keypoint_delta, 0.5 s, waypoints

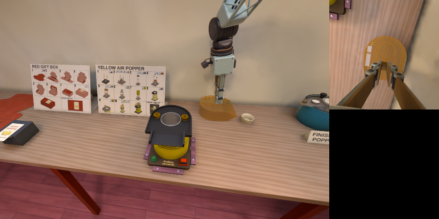R 272 451 652, 14 99 -1, 8 0 100, 15. Base. Camera 545, -2 62 78, 100 3 0

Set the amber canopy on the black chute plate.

R498471499501501514500501484
